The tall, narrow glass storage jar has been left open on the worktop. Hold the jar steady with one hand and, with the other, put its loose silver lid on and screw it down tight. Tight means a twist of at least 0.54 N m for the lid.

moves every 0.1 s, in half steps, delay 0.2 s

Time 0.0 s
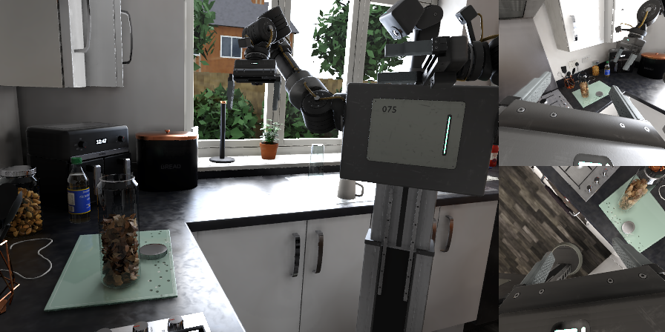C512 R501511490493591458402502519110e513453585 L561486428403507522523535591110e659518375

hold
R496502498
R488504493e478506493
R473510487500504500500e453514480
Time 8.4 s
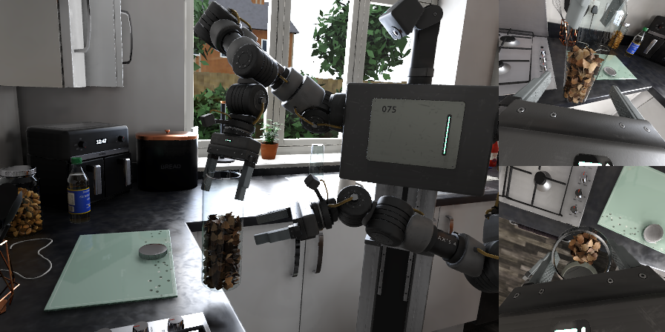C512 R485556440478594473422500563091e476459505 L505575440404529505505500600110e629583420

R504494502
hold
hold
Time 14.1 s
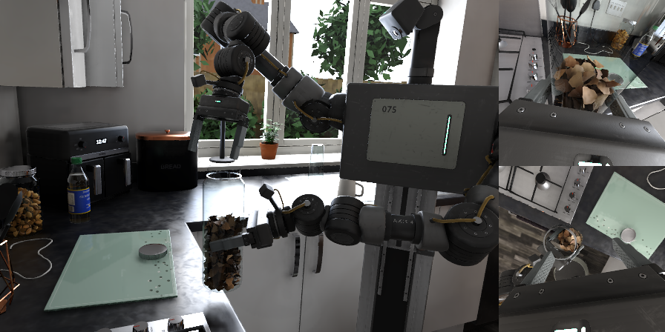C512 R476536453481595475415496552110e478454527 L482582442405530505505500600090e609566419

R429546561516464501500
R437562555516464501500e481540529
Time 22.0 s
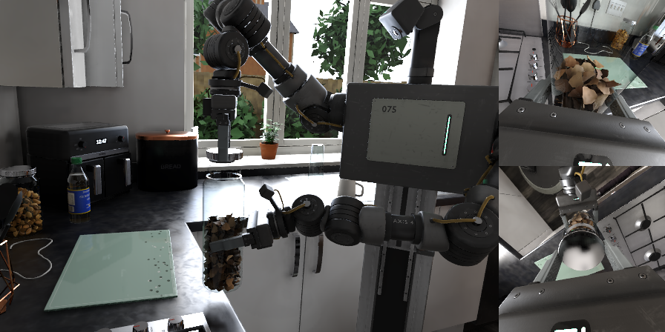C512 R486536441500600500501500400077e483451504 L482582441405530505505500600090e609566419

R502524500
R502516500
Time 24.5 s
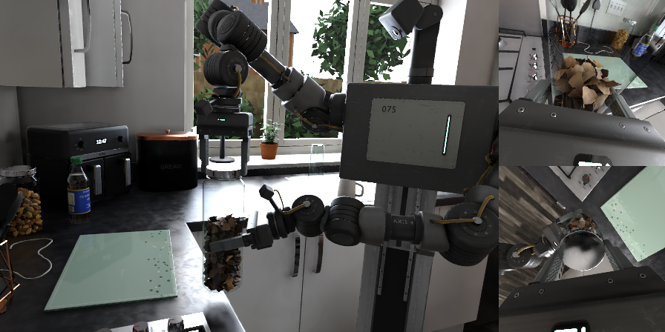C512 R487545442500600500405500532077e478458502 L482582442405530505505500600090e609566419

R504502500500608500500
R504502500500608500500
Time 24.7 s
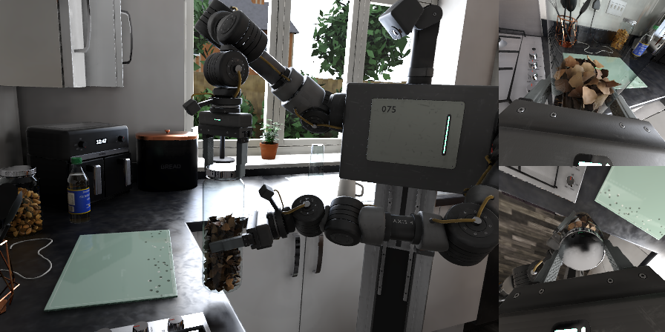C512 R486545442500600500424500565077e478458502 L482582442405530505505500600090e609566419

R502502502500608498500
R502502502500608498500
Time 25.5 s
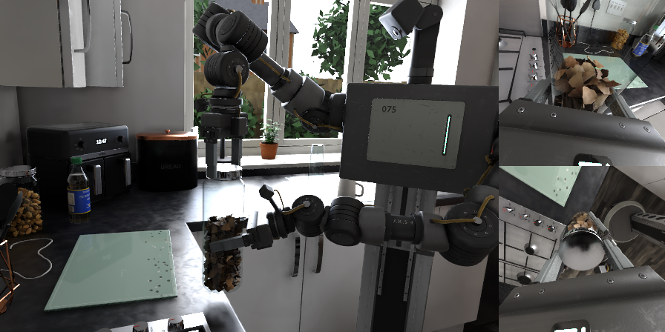C512 R487545441500600500561500580077e476460501 L482582441405530505505500600090e609566419

R504500500500588500500
R504500500500572500500
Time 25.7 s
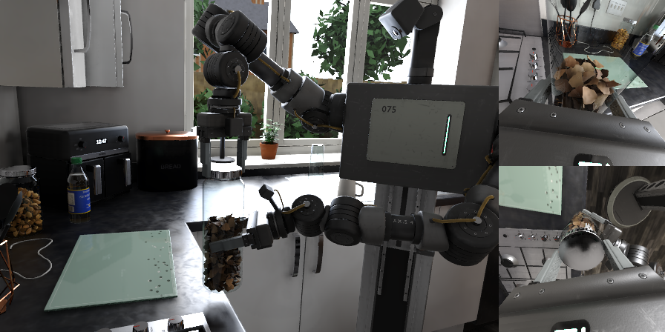C512 R486545441500600500585500552077e476461501 L482582441405530505505500600090e609566419

R504502500500556500500
R502502500498540498500
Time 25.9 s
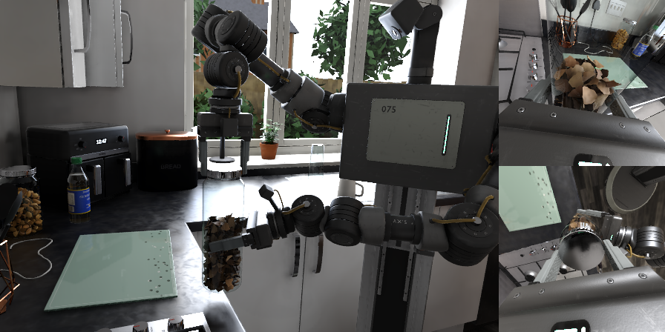C512 R486545441500600501597500525077e476461501 L482582442405530505505500600090e609566419

R502502500498528498500
R502500500500520500500
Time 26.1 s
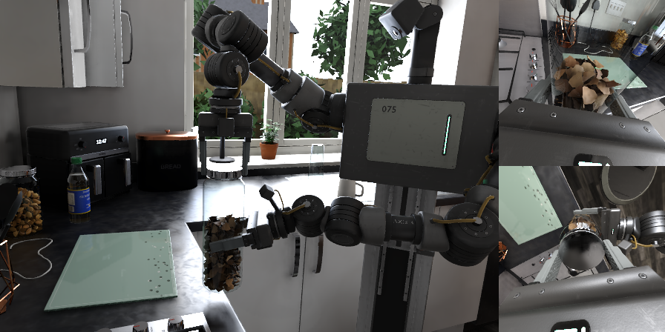C512 R487545441500600501600500508077e476461501 L482582442405529505506500600090e609566419

R502500500500516500500
R504502500498516500500
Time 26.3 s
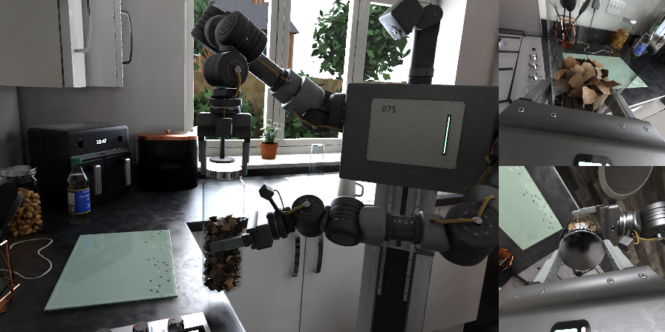C512 R486545441500600500600500499077e475462501 L482582442405530505506500600090e609566419

R504502500498516500500
R502502500500514500500
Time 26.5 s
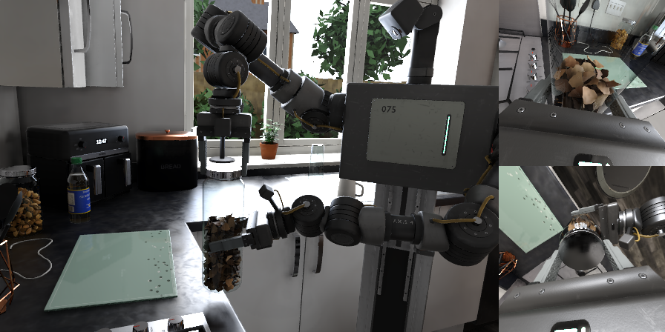C512 R486545441500600501600500494077e476462501 L482582442405530506506500600090e609566419

R502502500500514500500
R502502500498516500500
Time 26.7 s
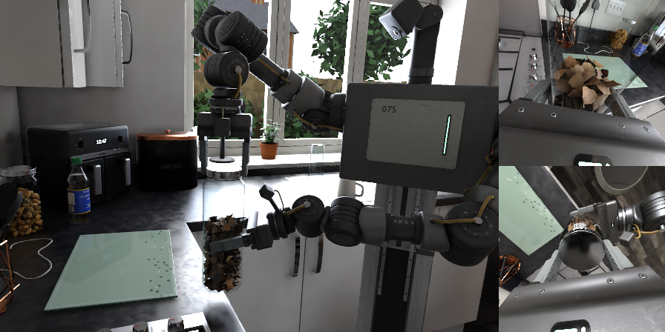C512 R487545441500600500599500489077e475462501 L482582441405529505506500600090e609566419

R502498500500500500500 L502498500500500500500
R502498500500496500500
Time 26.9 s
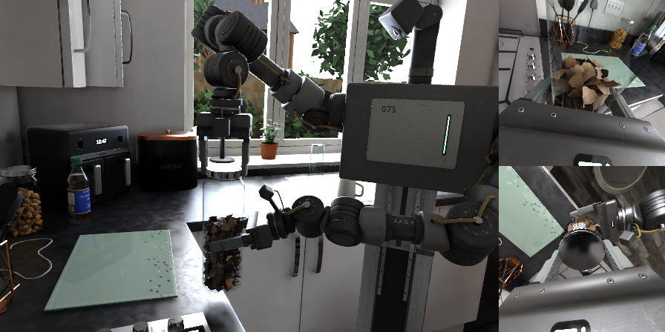C512 R487545441500600501599500486077e476462500 L482582442405529508508500600090e609566419

L502498502500496500500
L504498502
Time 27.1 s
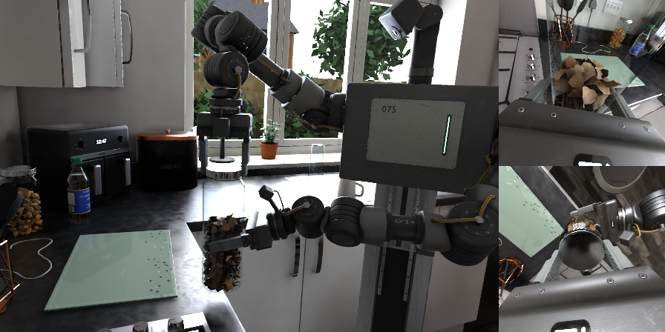C512 R486545441500600501599500486077e475462501 L482582442405529508508500600090e609565418

hold
hold
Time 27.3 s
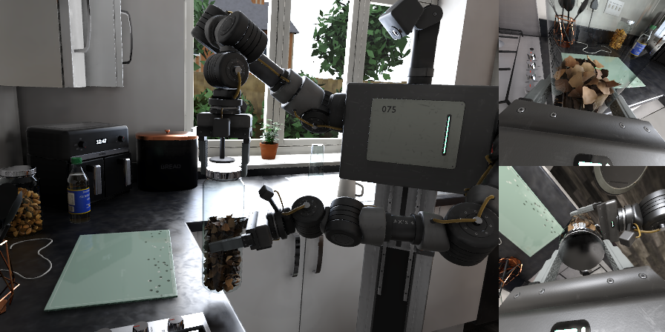C512 R486545441500600501599500487077e476462501 L482582442405529507507500600090e609566419

R504498500500504500500
R502498500500508500500
R502496500500512500500
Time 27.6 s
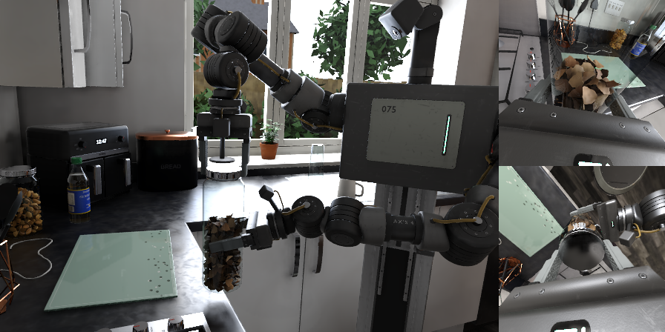C512 R486545441500600501599500487077e476462501 L482582442405529507507500600090e609566419

R502496500500512500500
hold
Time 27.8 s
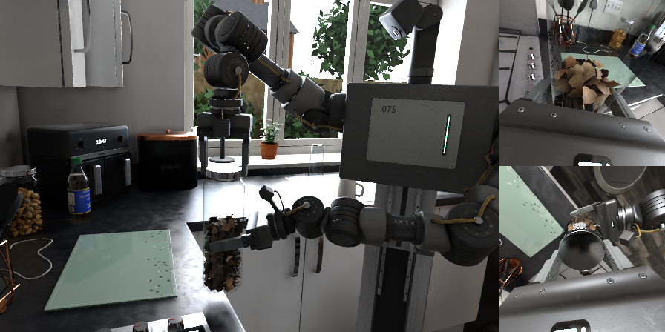C512 R487545441500600501599500486077e476462500 L482583442405530508508499600090e610566419

hold
hold
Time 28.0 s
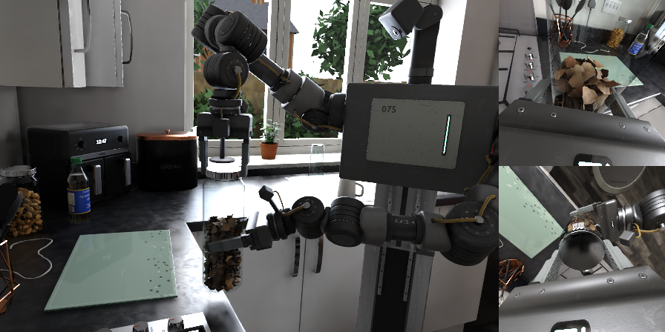C512 R487545441500600501599500484077e476462500 L482582442405530510510499600090e610565418

L502496498498492500519
hold
hold
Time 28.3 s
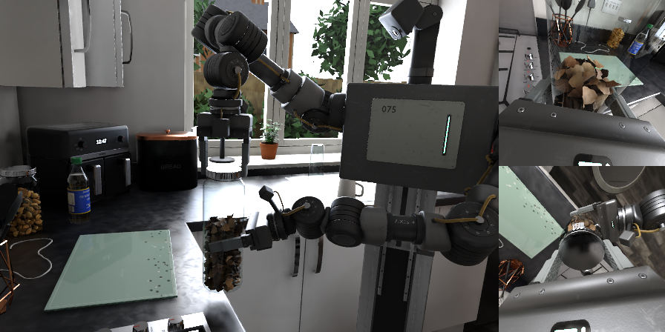C512 R487545441500600501599500484077e476462500 L482582442405530510510499599090e610565418

hold
L502502500500498500500
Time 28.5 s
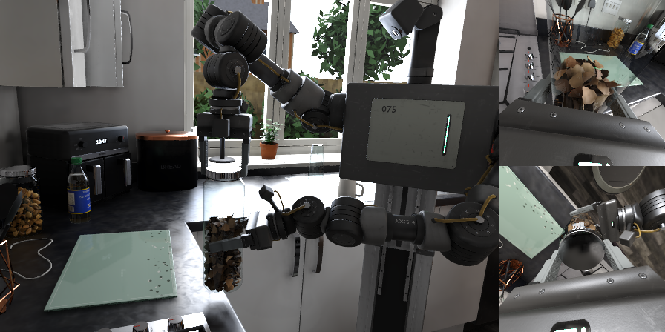C512 R486545441500600501598500482077e475462500 L482582442405529509509499600099e610565418

hold
hold
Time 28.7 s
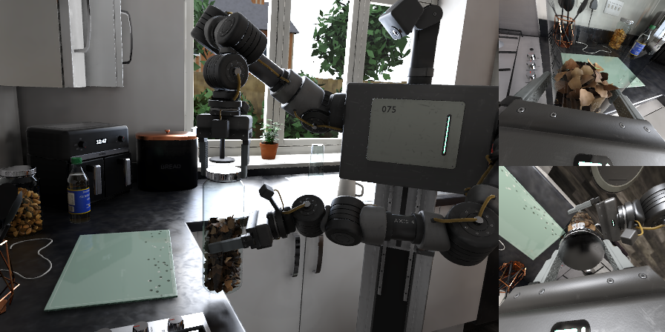C512 R486546441500600501598500480077e475462500 L482582442405530507507500600109e609565419

L508498500
L516494501
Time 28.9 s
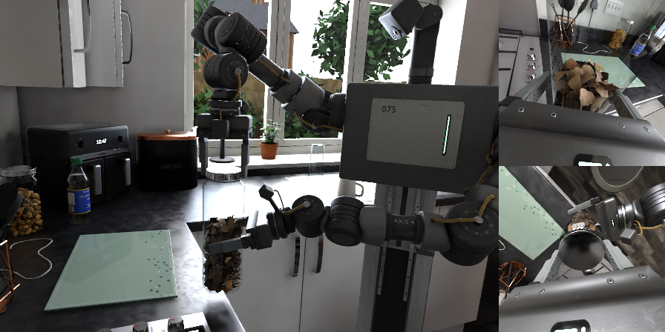C512 R486546441500600501598500481077e475462500 L482582442405530507507500600109e609566419

L532490500
R502492502 L548484498
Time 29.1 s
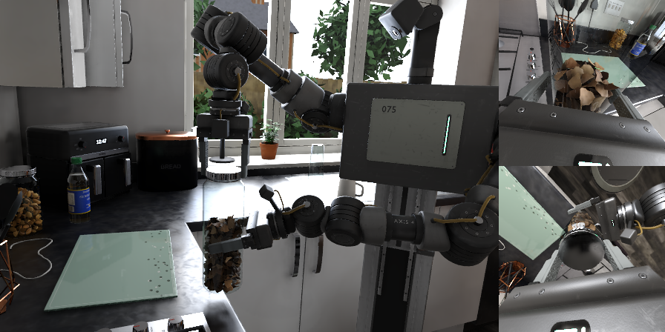C512 R486546441500600501598500481077e475462500 L482582442405530507507500600109e610566418

R496492504 L568480495
R488492505500502500500e504492508 L580474494
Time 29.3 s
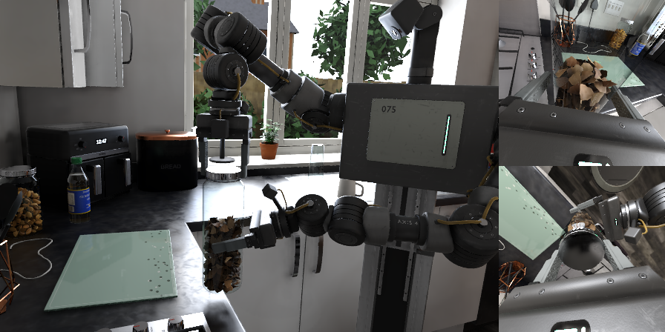C512 R486546441500600501598500481077e475462500 L485581442405530507507500600109e612566417

R468492508500504500500e505486514 L586472494
R449492513500506502500 L586472494
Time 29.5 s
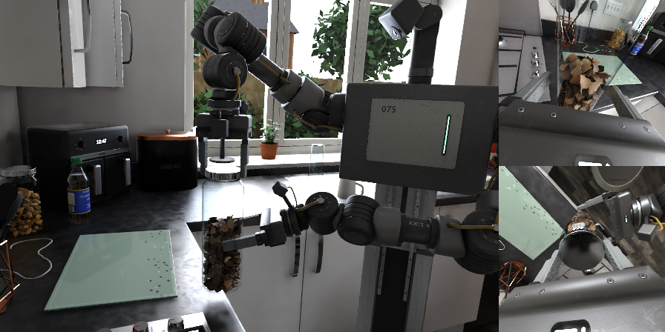C512 R486546441500600501598500481077e475462501 L491579441405530507507500600109e617568413

R425486520500512502500 L576474496
R409486525500516502500 L562480497
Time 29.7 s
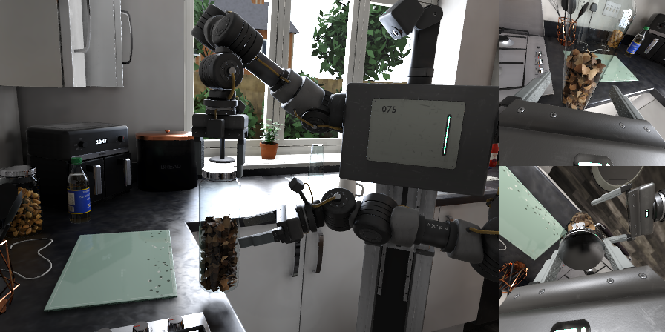C512 R483546442501600501598499480077e476461502 L500577440405530507507500600109e624569409

R399488527500518502500e497496522 L542486498
R395490527498520502500e499498514 L526492499
